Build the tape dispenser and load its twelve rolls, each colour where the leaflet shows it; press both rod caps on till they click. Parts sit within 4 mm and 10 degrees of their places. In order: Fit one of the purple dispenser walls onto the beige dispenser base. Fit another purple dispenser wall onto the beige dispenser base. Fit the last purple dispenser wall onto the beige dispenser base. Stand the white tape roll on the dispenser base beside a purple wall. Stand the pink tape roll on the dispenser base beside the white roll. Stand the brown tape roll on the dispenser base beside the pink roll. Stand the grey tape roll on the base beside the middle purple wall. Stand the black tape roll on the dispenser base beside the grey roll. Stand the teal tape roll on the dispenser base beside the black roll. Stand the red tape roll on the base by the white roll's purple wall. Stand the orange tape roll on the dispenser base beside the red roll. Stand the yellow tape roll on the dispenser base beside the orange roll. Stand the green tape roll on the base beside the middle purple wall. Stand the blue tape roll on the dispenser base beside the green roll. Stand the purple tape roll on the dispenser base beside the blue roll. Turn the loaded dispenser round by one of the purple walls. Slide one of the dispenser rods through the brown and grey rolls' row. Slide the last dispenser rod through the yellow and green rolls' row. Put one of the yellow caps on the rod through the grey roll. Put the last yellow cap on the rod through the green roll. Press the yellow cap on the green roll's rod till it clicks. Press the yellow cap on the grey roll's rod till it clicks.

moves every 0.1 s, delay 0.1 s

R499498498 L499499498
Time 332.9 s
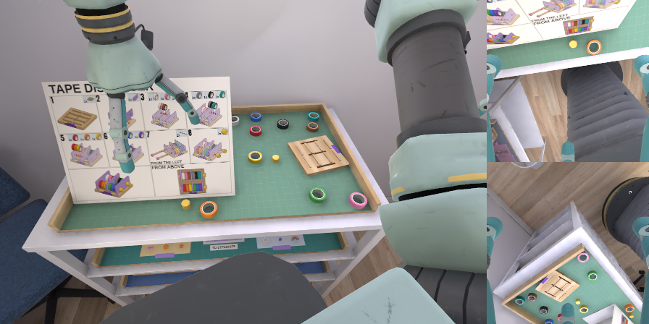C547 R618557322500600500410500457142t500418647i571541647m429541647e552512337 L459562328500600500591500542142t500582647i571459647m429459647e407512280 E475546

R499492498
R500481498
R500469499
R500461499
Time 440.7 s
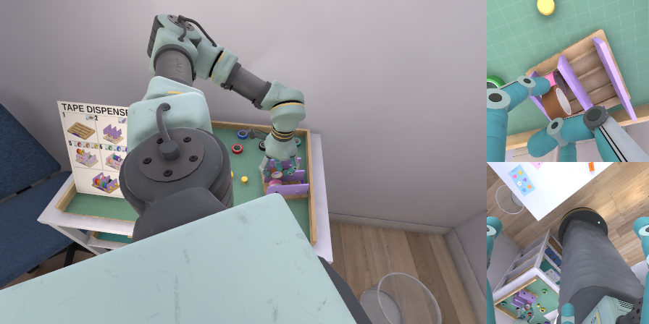C552 R602535182500600500404500472142t500418647i571541647m429541647e572499123 L525646360500600500492500600044t500471602i528486647m473486647e464554371 E568551

hold
L499498499
hold
L499499500501500500500
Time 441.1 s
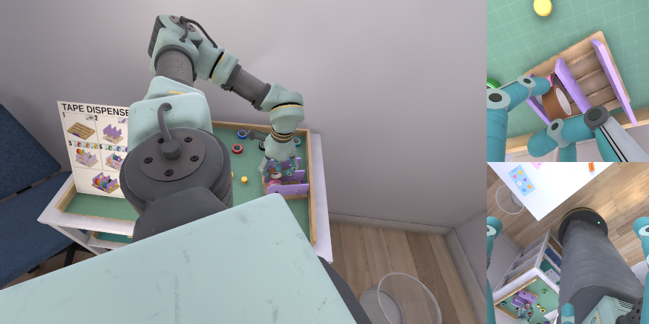C552 R602535182500600500404500472142t500418647i571541647m429541647e572499123 L525646360500600500492500600044t500471602i528486647m473486647e464554371 E568551

L499499500507500501500
L499499501513500501500
L500502500512500501500
L500506500
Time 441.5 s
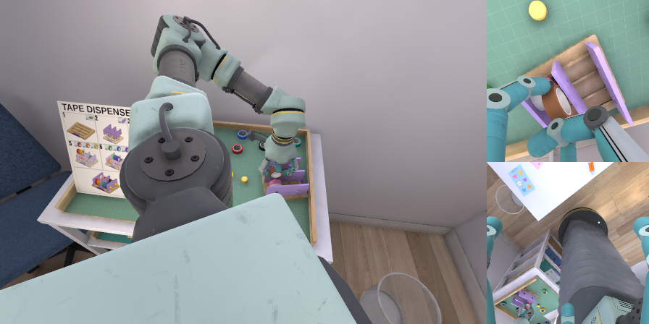C552 R602535182500600500404500472142t500418647i571541647m429541647e572499123 L525646361499599512492488599044t500471602i528486647m473486647e466555372 E568551

L500512500499500500500
L499516501495500499500e507501501
L499518501493500499500
L499518500494500499500
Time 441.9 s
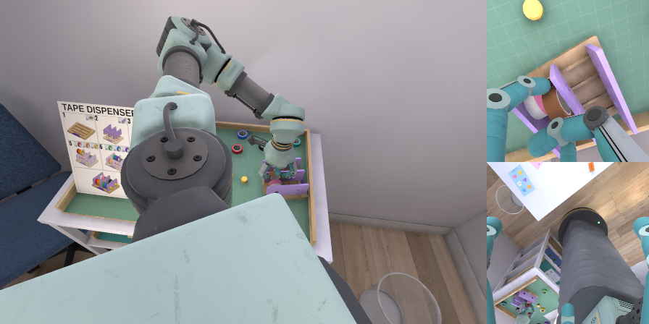C552 R602535182500600500404500472142t500418647i571541647m429541647e572500123 L525652361499600508492492599044t500471602i528486647m473486647e468556372 E568551

L499515499
L499511498
L499505498
hold
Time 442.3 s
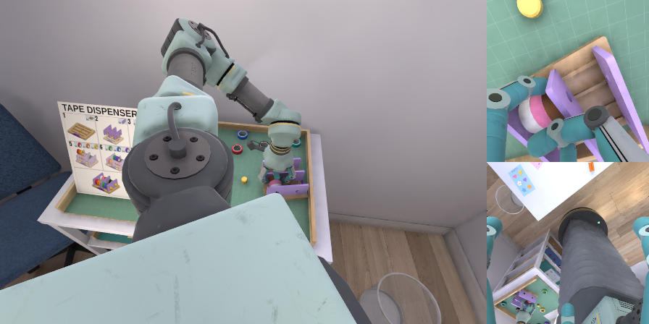C552 R602535182500600500404500472142t500418647i571541647m429541647e572500123 L525658361499600505492495600044t500471602i528486647m473486647e470557372 E568551

hold
hold
hold
Li503498500m497498500
hold
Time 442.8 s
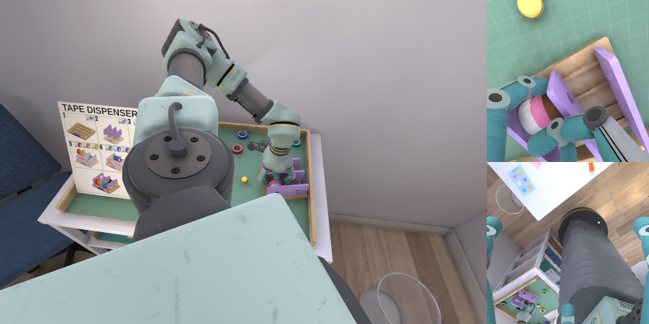C552 R602535182500600500404500472142t500418647i571541647m429541647e572500123 L525658361499600505492495600045t500471602i528485647m473485647e470557372 E568551

hold
Li503498500m497498500
Li503497500m497498500
Li502498500
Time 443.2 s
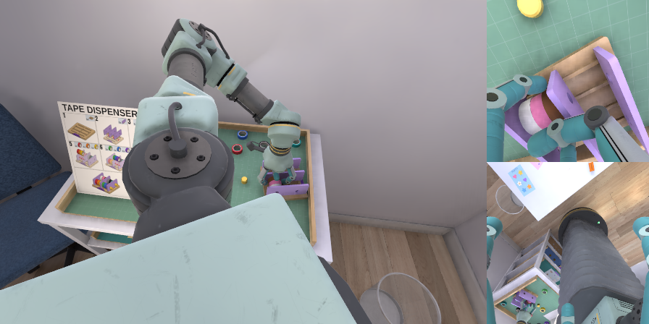C552 R602535182500600500404500472142t500418647i571541647m429541647e572500123 L525658361499600505492495600051t500471602i532483647m469483647e470557372 E568551

hold
Lm499499500
Li500499500m500499500
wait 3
L500486499
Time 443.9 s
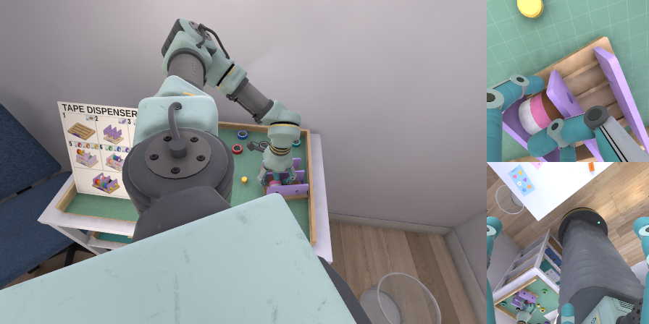C552 R602535182500600500404500472142t500418647i571541647m429541647e572500123 L525658361499600505492495600053t500471602i533481647m468481647e470557372 E568551

L499473502500499500500
L494465512500495500500
L487467524500489501500
L481474538500483501500
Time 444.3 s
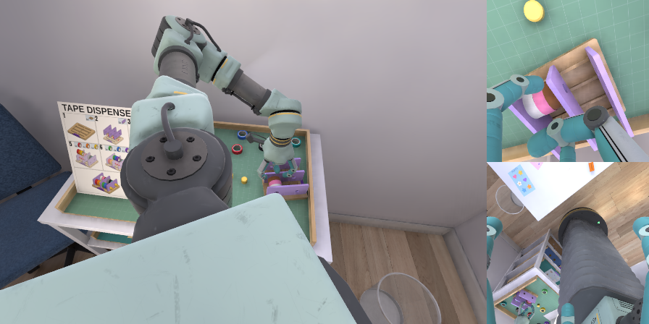C552 R602535182500600500404500472142t500418647i571541647m429541647e572500123 L523647365499600505486495599053t500471602i533481647m468481647e462555371 E568551

L478480547500479502500
L475484552500477502500
L473486551501476502500
L466492545501476502500
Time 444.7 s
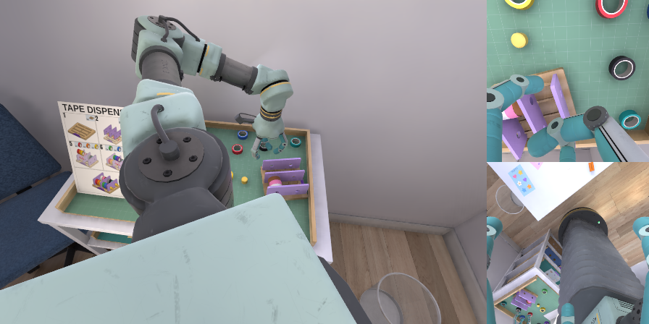C552 R602535182500600500404500472142t500418647i571541647m429541647e572500123 L515641383496600504459495591053t500471602i533481647m468481647e454554368 E568551

L458499538502475502500
L450505531502476502500e477504489
L447509526503476502500e476505489
L446511523503477503500e478505489
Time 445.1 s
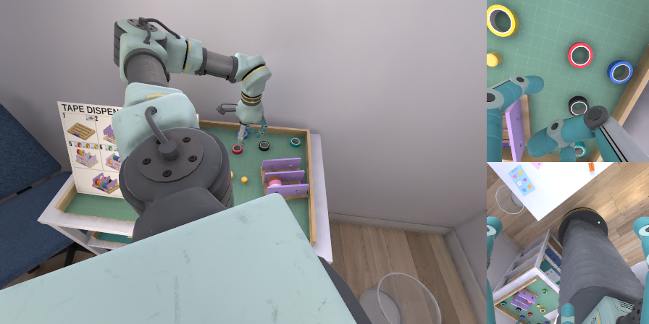C552 R602535182500600500404500472142t500418647i571541647m429541647e572500123 L498642396492600504433492573053t500471602i533481647m468481647e445555365 E568551

L446511523503477503500
L446511524503477502500
L446511524503477502500
L446511523503477502500
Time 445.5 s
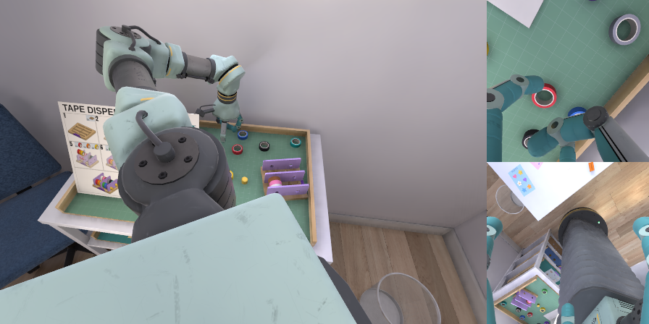C552 R603535182500600500404500472142t500418647i571541647m429541647e572500123 L478647406488599504414488550053t500471602i533481647m468481647e438556361 E568551

L447511523503477502500
L448510522503477502500e498506499
L452511521502479502500e505504503
L464514515502485502500e511503507
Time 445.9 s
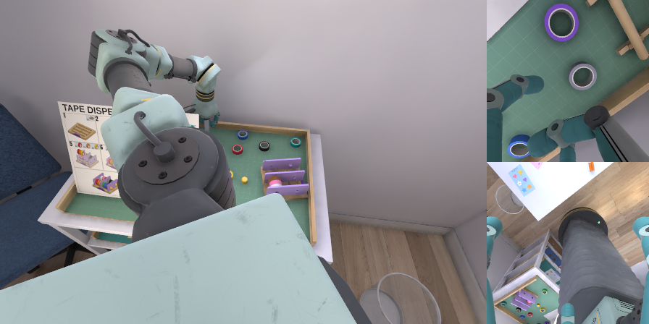C552 R603535182500600500404500472142t500418647i571541647m429541647e572500123 L458652414484599502404484522053t500471602i533481647m468481647e437557361 E568551

L478516509501491501500e517499510
L490511504501496501500
hold
hold
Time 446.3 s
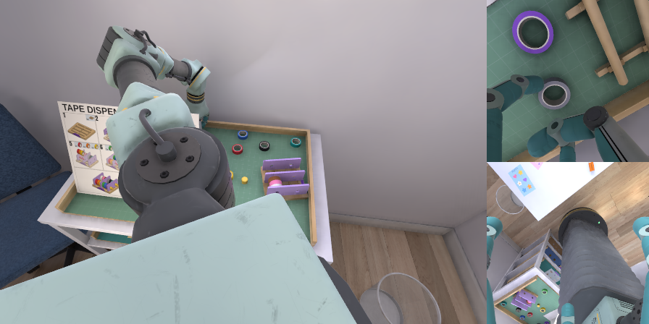C552 R603535182500600500404500472142t500418647i571541647m429541647e572500122 L452657417483599502402483514053t500471602i533481647m468481647e442557363 E568551

hold
hold
L499505498
L499512497e513499507
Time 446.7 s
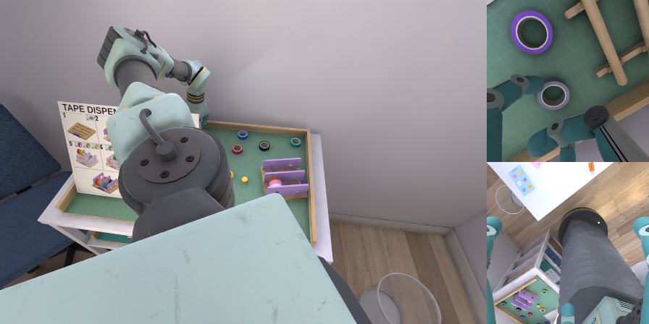C552 R603535182500600500404500472142t500418647i571541647m429541647e572500123 L452657417483598502402483514053t500471602i533481647m468481647e442557363 E568551

L500516497e518499509
L500515498e519500508
L500509499e513501505
Le506500503
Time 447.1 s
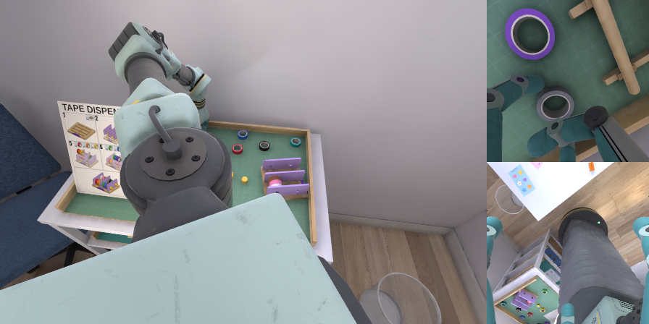C552 R603535182500600500404500472142t500418647i571541647m429541647e572500123 L452663417483598502403483514053t500471602i533481647m468481647e448557366 E568551

hold
Li499500499
hold
Li494504499
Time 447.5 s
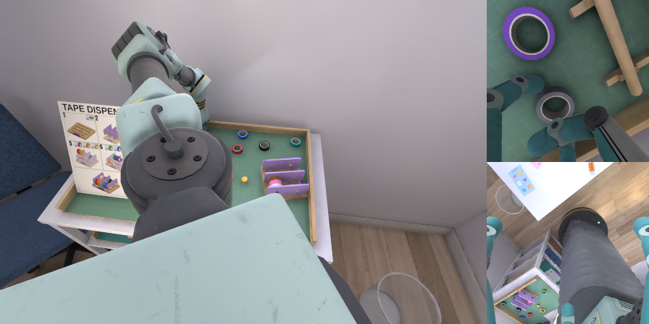C552 R603535182500600500404500472142t500418647i571541647m429541647e572500123 L452663417483599502402483514052t500471602i532481646m468481646e448557366 E568551

Li493504501m512507500
Li494504501m513508500
hold
Li494503499
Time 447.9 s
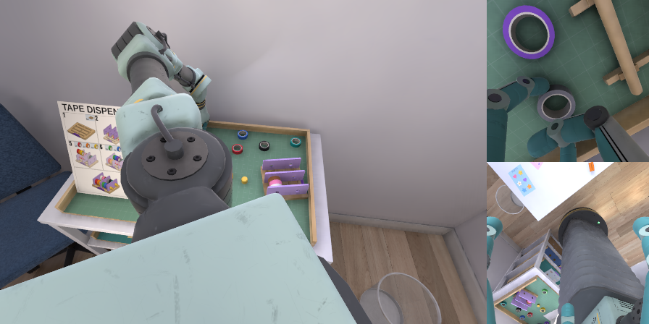C552 R603535182500600500404500472142t500418647i571541647m429541647e572500123 L452663417483599502402483514044t500471602i528485647m474487648e448557366 E568551

Li490503498
Li487503497
Li484503496
Li483503494
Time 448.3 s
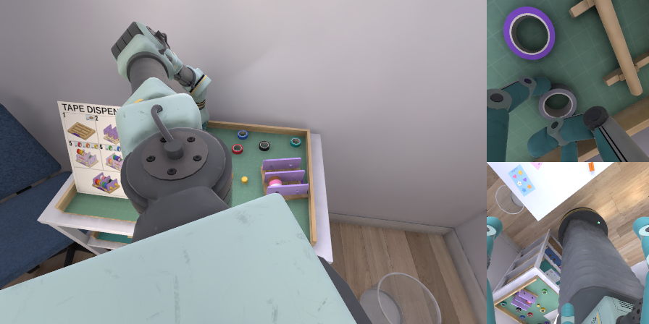C552 R603535182500600500404500472142t500418647i571541647m429541647e572500123 L452663417483599502402483514042t500471602i526486647m474488648e448557366 E568551

Li482502493
Li482502493
hold
hold
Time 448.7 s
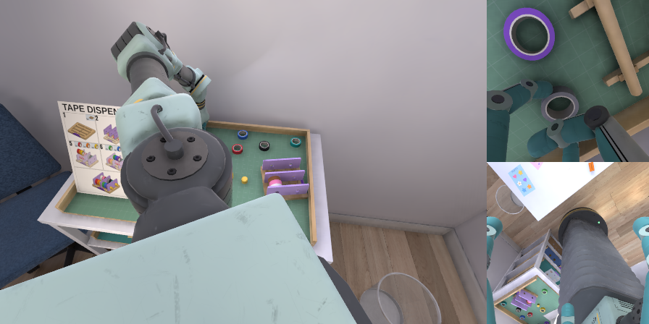C552 R603535182500600500404500472142t500418647i571541647m429541647e572500123 L452663417483599502402483514042t500471602i523486646m471489648e448557366 E568551

L501487499i503500501
L506475498500502499500i504501501m506500499e482492494
L521472495499509499500i504502501e485490494
L537477491498517498500i499502500
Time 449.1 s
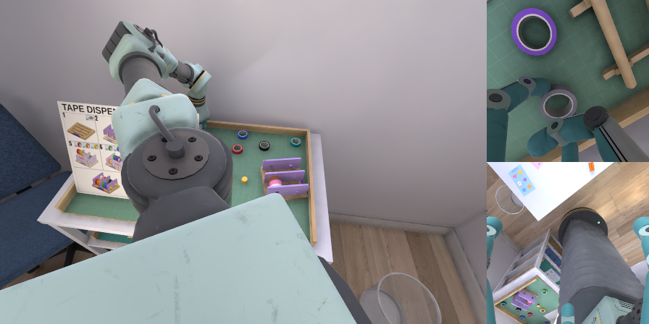C552 R603535182500600500404500472142t500418647i571541647m429541647e572500122 L455657416484599502403484518043t500471602i528486647m474489648e443554364 E568551

L551484488497522498500i496501500
L555488487497524497500i494499499m503500499
L557490487496525497500
L557490487496525497500
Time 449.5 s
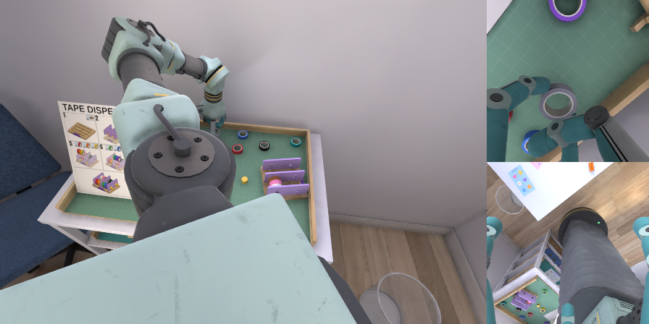C552 R603535182500600500404500472142t500418647i571541647m429541647e572500123 L475652412488599503412488546043t500471602i527485647m473489648e446553365 E568551

L556490486496525497500
L554489483497526497500
L549489475497526497500
L545489466498526497500
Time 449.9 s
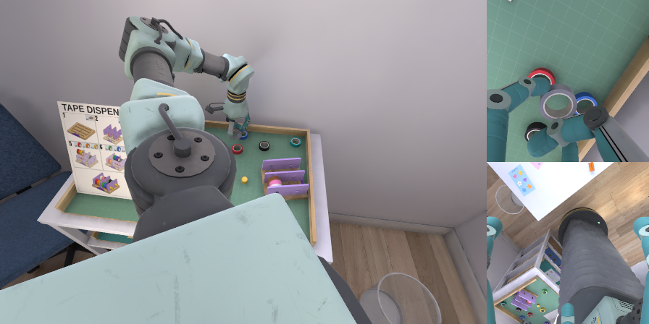C552 R602535182500600500404500472142t500418647i571541647m429541647e572500122 L495649406492600501432493573043t500471602i527485647m473489648e452554368 E568551

L540489459498525497500
L538489455498525497500
L536490454498525497500
L535490454499525497500
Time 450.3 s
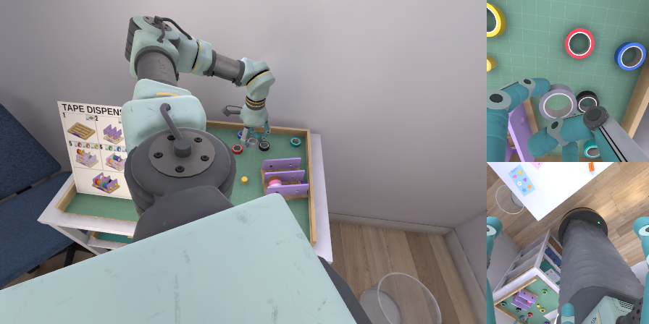C552 R602535182500600500404500472142t500418647i571541647m429541647e572500123 L512645388496600501463497593043t500471602i527485647m473489648e454554369 E568551

L534491456499524497500
L532492459498522497500
L524499468498517497500
L516505478499511498500
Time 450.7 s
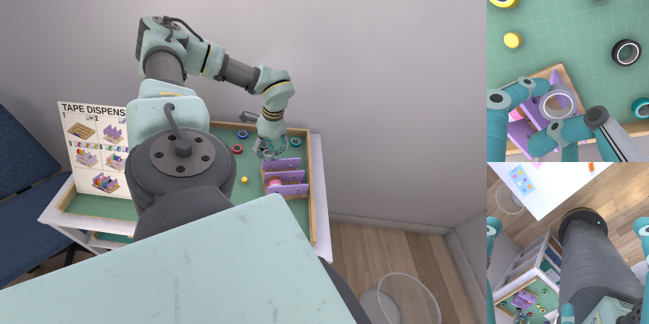C552 R602535182500600500404500472142t500418647i571541647m429541647e572500123 L523644374500600500489500599043t500471602i527485647m473489648e459554370 E568551

L507506489499506499500
hold
hold
hold
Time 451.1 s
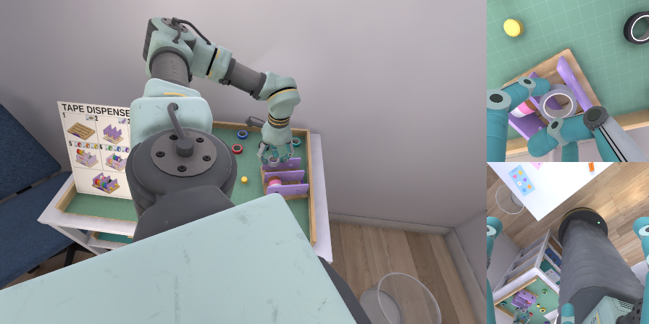C552 R602535182500600500404500472142t500418647i571541647m429541647e572500123 L524645373500600500492501600043t500471602i527485647m473489648e461555371 E568551

hold
L500505500499500500500
L500513501497500500500
L499518501495500500500e512502504
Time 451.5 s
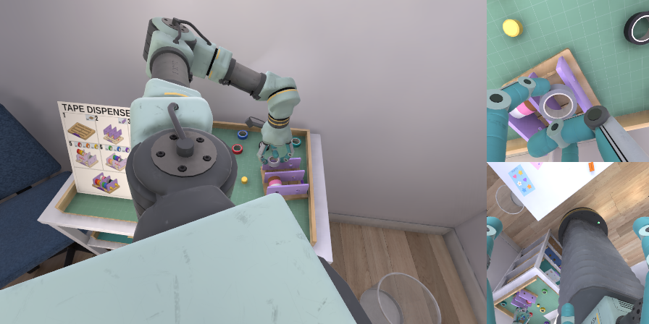C552 R602535182500600500404500472142t500418647i571541647m429541647e572500123 L524647373500600498492502600043t500471602i527485647m473489648e462556371 E568551

L499518501493500499500
L499515502493500499500
L499514503494500499500
L498510505496500500500
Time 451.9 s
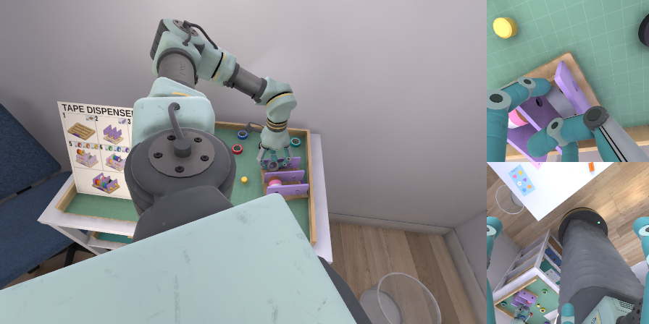C552 R602535182500600500404500472142t500418647i571541647m429541647e572500123 L524654373501599489492511599043t500471602i527485647m473489648e465557371 E568551

L499506506497500500500
L499502505
L500499501
L499498495503500500500
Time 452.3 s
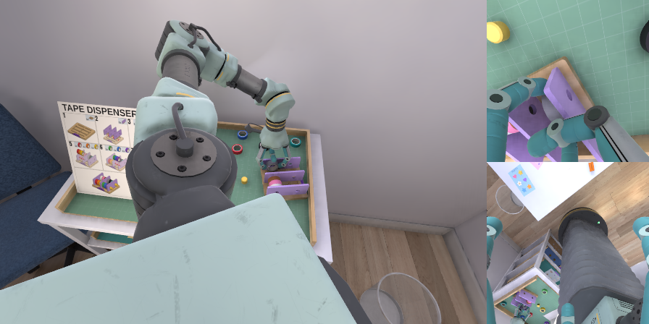C552 R602535182500600500404500472142t500418647i571541647m429541647e572500123 L524656375501599486492514599043t500471602i527485647m473488648e467557372 E568551

L500498490506500500500
L500499486509500501500
L501500485509500501500
L500502487507500500500
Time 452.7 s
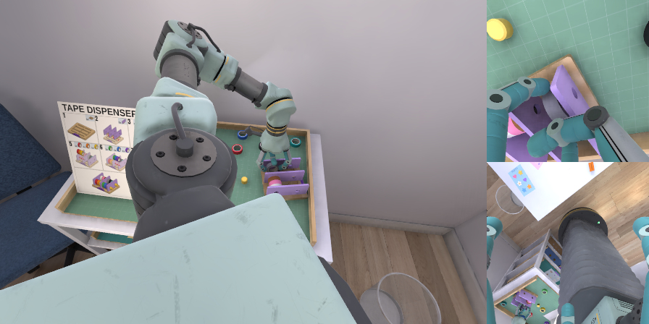C552 R602535182500600500404500472142t500418647i571541647m429541647e572500123 L524656372500600496492504600043t500471602i527485647m473488648e466557372 E568551

L500504491504500500500
L500503495502500500500
hold
hold
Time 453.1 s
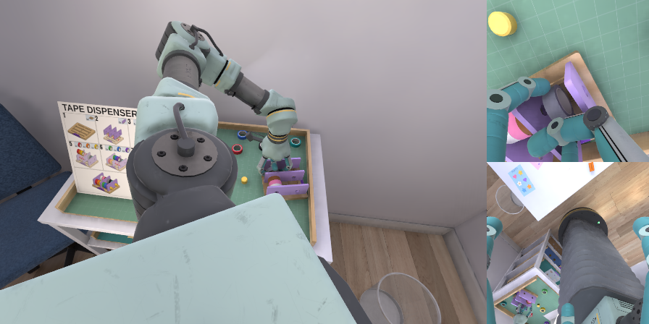C552 R602535182500600500404500472142t500418647i571541647m429541647e572500123 L525658370500600499492501600043t500471602i527485647m473488648e467558372 E568551

hold
Li503498500m497498500
hold
Li503498500
Li503498500m498498500
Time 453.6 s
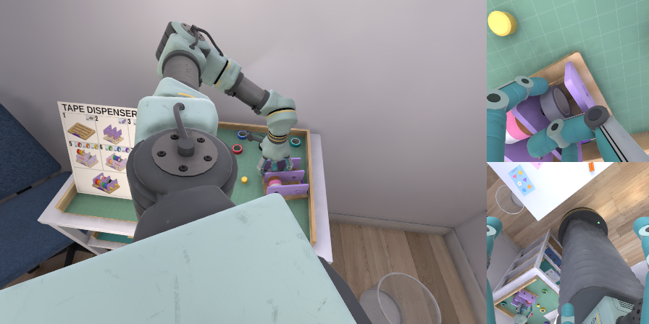C552 R602535182500600500404500472142t500418647i571541647m429541647e572500123 L525658370500600499492501600047t500471602i530483647m470487648e467558372 E568551

Lm499497499
Li502498499m499497499
Lm499497499
Lm498497500
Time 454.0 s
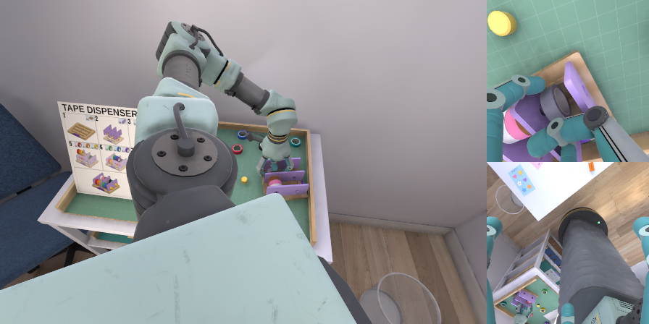C552 R602535182500600500404500472142t500418647i571541647m429541647e572500123 L525658370500600499492501600051t500471602i532481647m469483647e467558372 E568551

Lm498498500
hold
hold
L499487499
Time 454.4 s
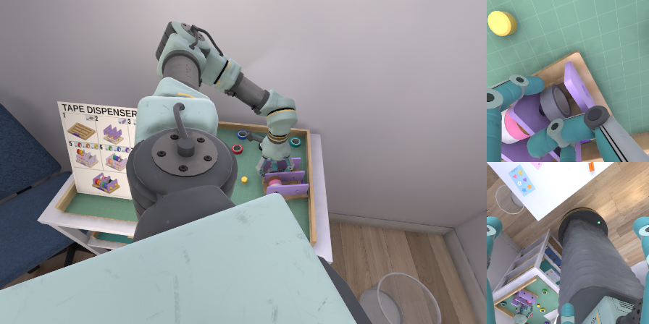C552 R602535182500600500404500472142t500418647i571541647m429541647e572500123 L525658370500600499492501600053t500471602i532481646m468482647e467558372 E568551

L498475501500499500500
L497466508500496500500
L496466517500493500500
L494471529500488500500
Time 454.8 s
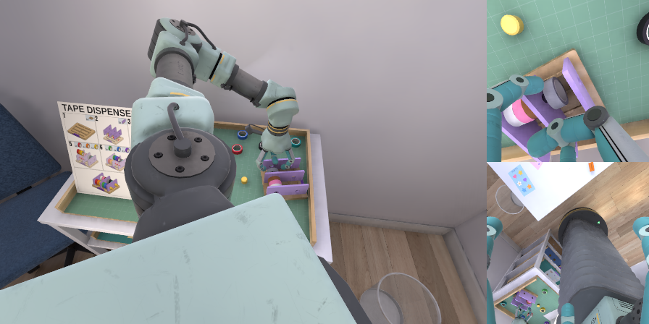C552 R602535182500600500404500472142t500418647i571541647m429541647e572500123 L524648373500600499488501599053t500471602i532481646m467482647e462555371 E568551

L492478538500484500500t500500501
L491488543500481500500
L491497543501481500500
L491508542501481501500t500500499
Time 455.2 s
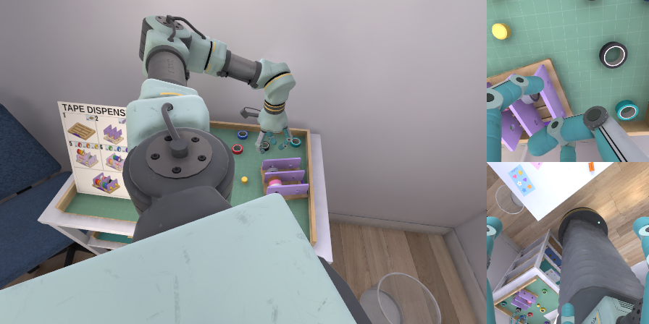C552 R602535182500600500404500472142t500418647i571541647m429541647e572500123 L521643388500600499466501594053t500471603i532481646m467482647e459554370 E568551

L491517540501481500500
L491523539501481500500
L492525535501483500500
L494524525501488500500t500500501e523507505
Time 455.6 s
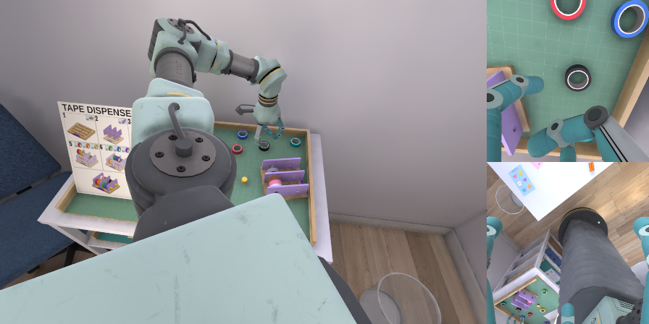C552 R602535182500600500404500472142t500418647i571541647m429541647e572500123 L518651403500600500445500583053t500471602i532481646m467482647e465557371 E568551

L496522514501493500500
L499513505
L499505501t500501499
L499499499500500500500
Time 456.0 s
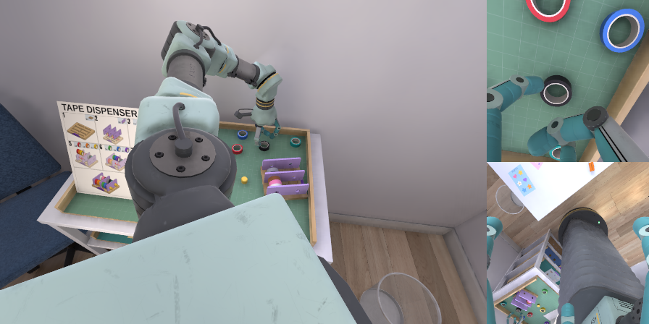C552 R602535182500600500404500472142t500418647i571541647m429541647e572500122 L517657407500600500440500580053t500471602i532481646m467482647e470558372 E568551

L499498499
Lt500500501
L500500498
L500505498
L500512498
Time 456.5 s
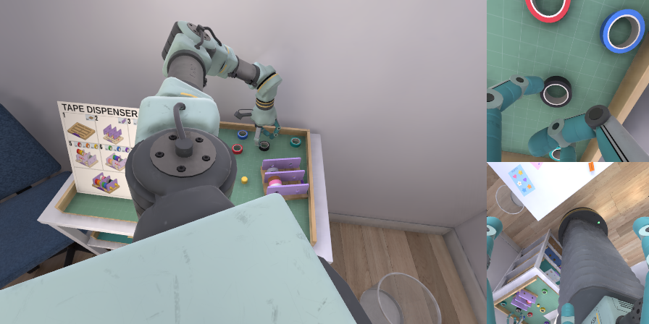C552 R602535182500600500404500472142t500418647i571541647m429541647e572500123 L517657407500600500440500580053t500472603i532481646m467482647e471558372 E568551

L500516498
L500516498
L500509498
L499503499
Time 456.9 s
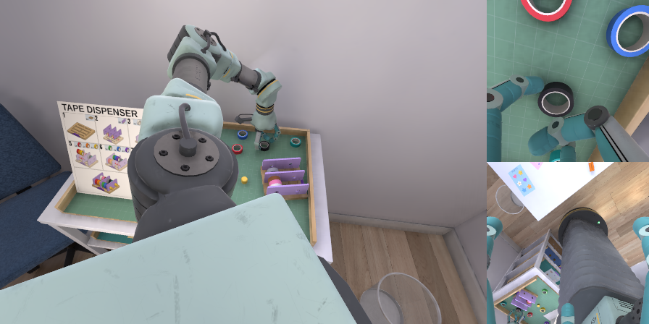C552 R602535182500600500404500472142t500418647i571541647m429541647e572500123 L518663406500600500440500580053t500472603i532481646m467482647e474561372 E568551

hold
hold
hold
Li492505501m508504500
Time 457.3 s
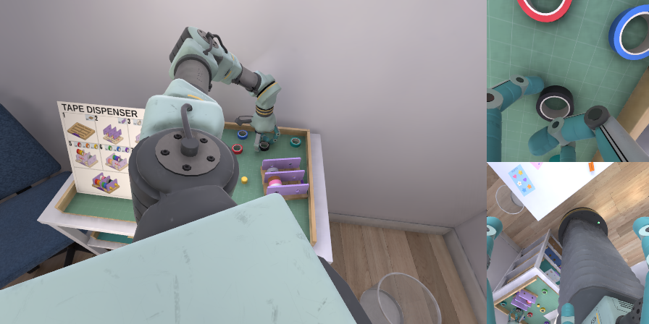C552 R602535182500600500404500472142t500418647i571541647m429541647e572500123 L518664406500600500440500580053t500472603i532481646m467482647e474561372 E568551

hold
Li494504500
Li496502499m505502499
Li493503498m507503498
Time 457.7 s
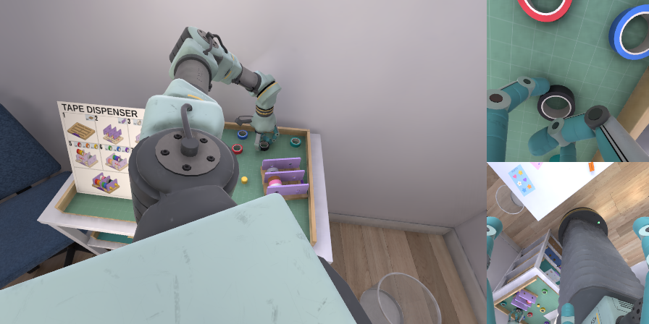C552 R602535182500600500404500472142t500418647i571541647m429541647e572500123 L518664406500600500440500580044t500472603i528485647m473485647e474561372 E568551

Li491503497m509504497
Li488503496m511504497
Li486503496m513503497
Li485502495m515501496
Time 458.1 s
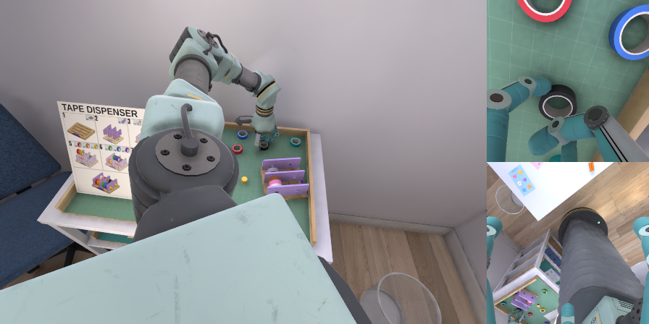C552 R602535182500600500404500472142t500418647i571541647m429541647e572500123 L517664406500600500440500580042t500472603i526486647m473488647e474561372 E568551

Li484502495m516499496
hold
hold
hold
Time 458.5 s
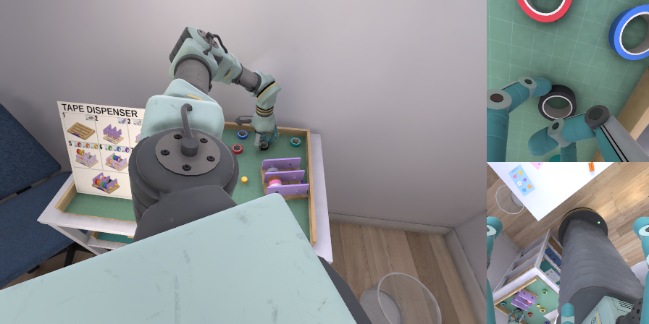C552 R602535182500600500404500472142t500418647i571541647m429541647e572500123 L517664406500600500440500580042t500472603i526486647m474486647e474561372 E568551

L500486498i499500500m501500500
L500474495500501499500t500500499
L502465482500505499500
L503466467500509500500
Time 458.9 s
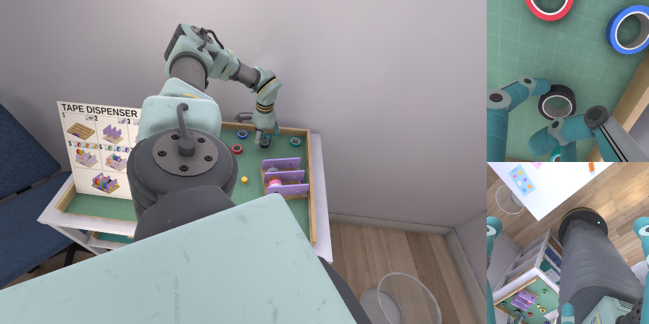C552 R602535182500600500404500472142t500418647i571541647m429541647e572500122 L518657404501600500441500581044t500472602i527486647m473486648e468558372 E568551

L506468455500512500500
L507470451500514500500
L507471449500515500500
L507473449500515500500
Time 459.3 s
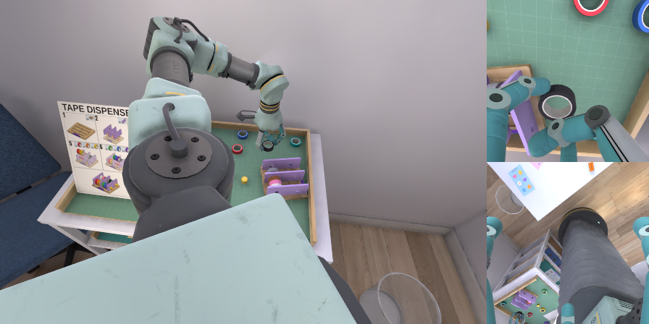C552 R602535182500600500404500472142t500418647i571541647m429541647e572500123 L521646387501600500456500590044t500472602i528486647m473486648e460554370 E568551

L507480447500514500500
L508488445500514500500
L507496443499514501500
L508501443499515501500
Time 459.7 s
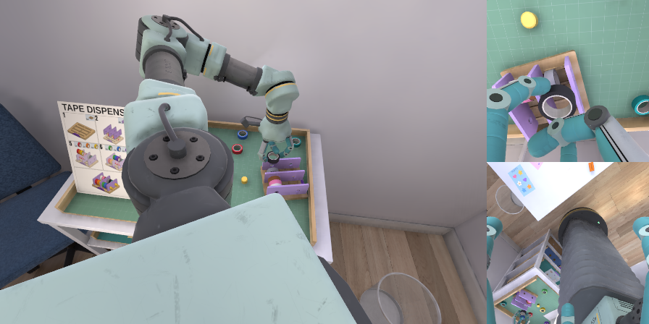C552 R602535182500600500404500472142t500418647i571541647m429541647e572500123 L523641367500600501473499596044t500472602i528486647m473486648e458554370 E568551

L508504445499514500500
L507506449500513500500
L504509461500509500500e523504505
L502512475499506500500e519502504
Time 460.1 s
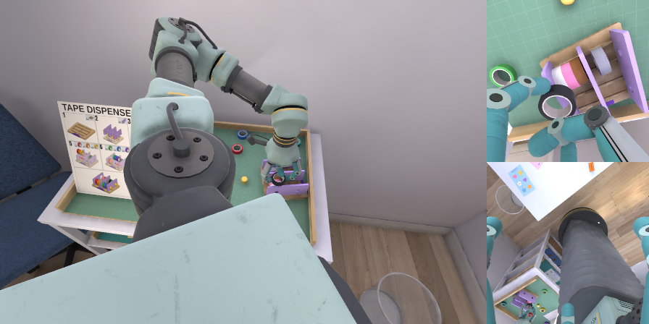C552 R602535182500600500404500472142t500418647i571541647m429541647e572500123 L526643349500600501490499599044t500472602i528486647m473486648e466556372 E568551

L501509489
hold
L499500499
hold
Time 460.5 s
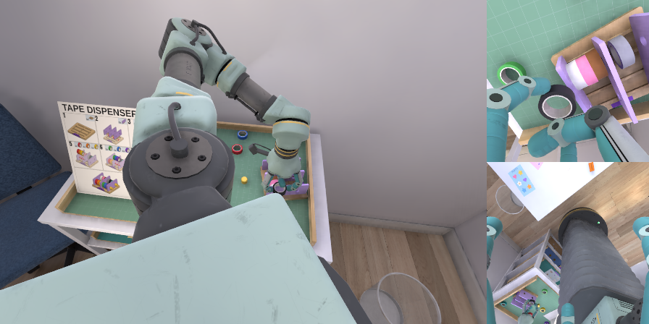C552 R602535182500600500404500472142t500418647i571541647m429541647e572500123 L526646346500600500492500600044t500472602i528486647m473486648e469556372 E568551

hold
L499504500499501500500
L499511501497501499500
L499516501494501499500
